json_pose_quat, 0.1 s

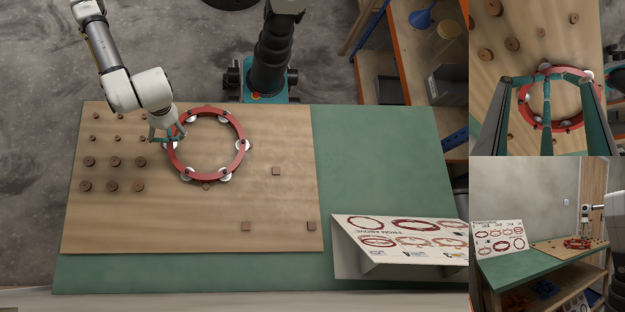R 513 -383 81, 0 0 -100, -66 75 0, 9, tips 0 -11 199, 10 5 199, -8 5 199. Base. Camera 900 -238 1020, -33 5 -94, 0 100 6
{"arm": {"position": [0.513, -0.383, 0.081], "rotation": [0.000, -0.352, 0.936, -0.001], "gripper": 0.009, "thumb": [0.000, -0.011, 0.199], "index": [0.010, 0.005, 0.199], "middle": [-0.008, 0.005, 0.199]}, "base": [0.000, 0.000, 0.000]}

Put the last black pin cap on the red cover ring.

{"arm": {"position": [0.513, -0.387, 0.075], "gripper": 0.000, "thumb": [0.000, -0.006, 0.198], "index": [0.003, 0.001, 0.197], "middle": [-0.002, 0.001, 0.197]}}
